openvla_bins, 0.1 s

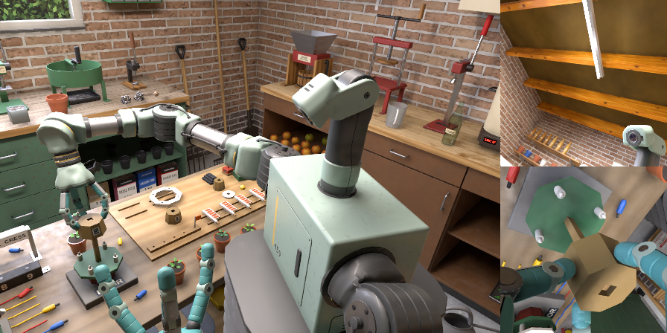R -436 136 952, 20 95 24, 66 5 -75, 47, tips 0 -17 145, 35 17 149, -34 17 148. L -115 130 457, -16 -99 7, 32 -11 -94, 142, tips 0 82 147, 71 -41 147, -71 -41 147. Base. Camera 813, 5 -88 -48

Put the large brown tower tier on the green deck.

127 138 134 128 128 128 57 128 128 128 128 128 128 128 128 128 128 128 128 128 128 128 255 128 128 128 128 128 128 128 128 128 128 128 128
